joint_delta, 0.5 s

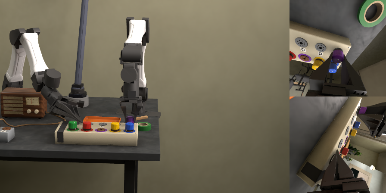R joints 45 30 112 -28 83 61, 414 136 59, 55 73 -41, -12 55 82, 0. L joints -4 13 100 55 92 9, 396 325 73, 20 5 -98, -23 97 0, 30. Camera 2120 641 618, -96 -15 -25, -16 99 2

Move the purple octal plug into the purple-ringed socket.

L488524470529478492495
